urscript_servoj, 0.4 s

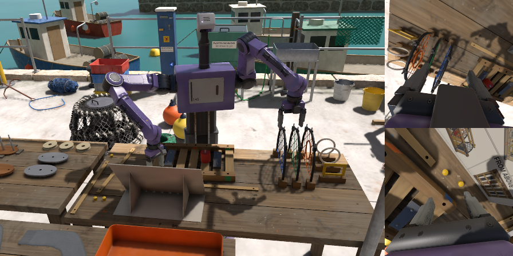R joints 130 63 18 124 69 60 -8, 382 -313 97, 1 1 -100, 69 -72 0, 72. L joints 153 -13 -27 100 46 -74 -12, 490 351 347, 0 0 -100, 0 -100 0, 94. Torso joints 830. Base. Camera 1752 -261 1033, -88 10 -46, 12 99 -2
servoj([2.2728, 1.1010, 0.3144, 2.1656, 1.2057, 1.0481, -0.1471]) # right
rq_move(61) # right
servoj([2.6687, -0.2223, -0.4739, 1.7491, 0.8048, -1.2840, -0.2116]) # left
rq_move(0) # left
set_torso([0.830])
set_base([0.000, 0.000, 0.0000])

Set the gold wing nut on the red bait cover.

servoj([2.6650, 1.2777, -0.1266, 1.9993, 1.2848, 1.0501, -0.8945]) # right
servoj([2.6677, -0.2228, -0.4740, 1.7490, 0.8044, -1.2824, -0.2121]) # left
set_base([0.000, 0.000, -0.0003])
